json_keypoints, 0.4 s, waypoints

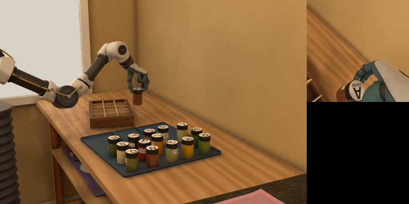R 633 -433 170, 0 0 -100, 94 -34 0, 39, tips 15 20 124, 24 73 125, 6 74 126, -10 43 56, -22 42 51. Base. Camera -860 -1678 637, 76 59 -26, 61 -79 -1
{"arm": {"points": [632.6, -432.7, 290.5, 605.0, -423.0, 170.5, 660.2, -442.7, 170.5], "thumb": [14.8, 19.7, 124.2], "index": [24.0, 72.9, 125.4], "middle": [5.7, 73.6, 125.5], "ring": [-10.4, 43.0, 55.9], "little": [-22.1, 42.1, 51.0]}, "base": [0.0, 0.0, 0.000]}

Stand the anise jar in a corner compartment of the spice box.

{"arm": {"points": [690.9, -322.0, 290.3, 669.7, -316.2, 170.3, 712.3, -326.8, 170.3], "thumb": [15.8, 35.2, 121.3], "index": [23.0, 65.4, 123.9], "middle": [5.8, 65.0, 123.3], "ring": [-10.6, 42.6, 55.9], "little": [-21.4, 41.1, 51.6]}, "base": [0.1, 0.0, 0.000]}
